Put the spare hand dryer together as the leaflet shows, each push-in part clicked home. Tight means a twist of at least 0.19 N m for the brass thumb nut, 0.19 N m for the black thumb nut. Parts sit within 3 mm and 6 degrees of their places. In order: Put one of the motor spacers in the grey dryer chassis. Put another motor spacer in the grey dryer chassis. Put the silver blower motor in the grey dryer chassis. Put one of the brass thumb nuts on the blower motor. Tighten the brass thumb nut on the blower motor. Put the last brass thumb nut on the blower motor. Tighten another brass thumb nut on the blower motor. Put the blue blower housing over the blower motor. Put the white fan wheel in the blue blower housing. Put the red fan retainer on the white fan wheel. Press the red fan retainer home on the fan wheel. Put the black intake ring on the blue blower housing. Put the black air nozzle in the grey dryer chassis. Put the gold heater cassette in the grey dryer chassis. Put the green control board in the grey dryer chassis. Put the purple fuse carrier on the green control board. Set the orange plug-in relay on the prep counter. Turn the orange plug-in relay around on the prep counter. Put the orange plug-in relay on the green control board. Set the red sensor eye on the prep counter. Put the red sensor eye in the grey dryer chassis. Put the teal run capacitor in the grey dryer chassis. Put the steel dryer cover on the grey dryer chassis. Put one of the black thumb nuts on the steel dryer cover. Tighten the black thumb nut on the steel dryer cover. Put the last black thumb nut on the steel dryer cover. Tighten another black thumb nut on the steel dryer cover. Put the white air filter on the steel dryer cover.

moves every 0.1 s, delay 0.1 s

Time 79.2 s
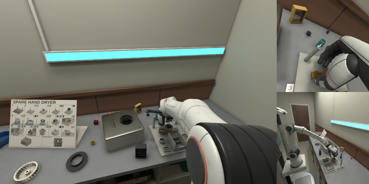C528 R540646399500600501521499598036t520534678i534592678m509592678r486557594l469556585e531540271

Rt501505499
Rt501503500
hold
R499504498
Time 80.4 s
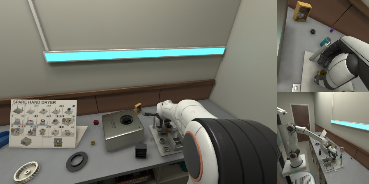C528 R537651400500600500521500598035t521535678i534592678m509592678r486557594l469556585e531540275

R498499507t500510498
R500499507t499510498
R501499508t498510498
R502499508
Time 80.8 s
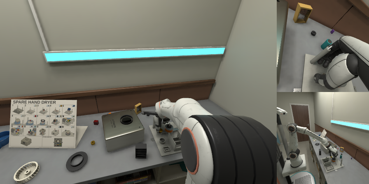C528 R536651403500600500521500598028t524542676i534592678m509592678r486557594l469556585e531540278

R503499506
R504499505t496502499
R505499505t496499500
R506499504t496498500
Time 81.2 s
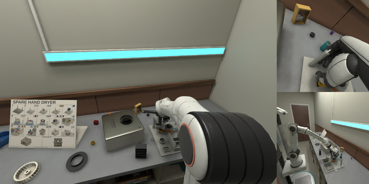C528 R537651405500600500521500598023t523547675i534592678m509592678r486557594l469556585e531541279

R507499503t496497500
R507500502t496496501
R507500501t496495501
R508500499t496494501
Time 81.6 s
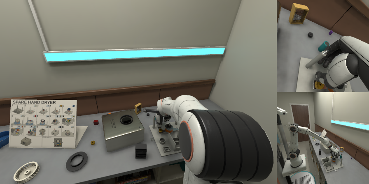C528 R539651407500600500521500598025t522546676i534592678m509592678r486557594l469556585e532541281

R509500498t495493501
R508500496t495492501
R507500495t496491501
R507496496t497490502
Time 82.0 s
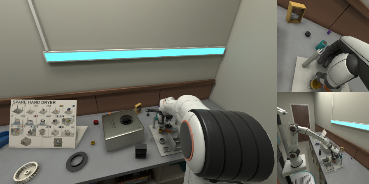C528 R542651407500600500521500598025t520546675i534592678m509592678r486557594l469556585e532541281

R506492495t498489502
R502488490
R495486483t500491502
R490490480
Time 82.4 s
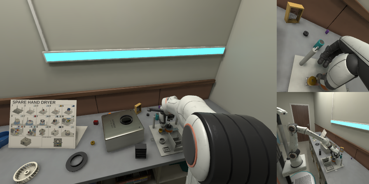C528 R544647404500600501520499598029t517542676i534592678m509592678r486557594l469556585e532540278

R488497481t504495501
R493500489t503504499
Rt502506499
R500499500
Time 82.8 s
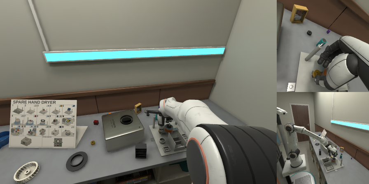C528 R540646399501600501521499598033t520537677i534592678m509592678r486557594l469556585e531540271

hold
R500500499
R498505498
R497509497
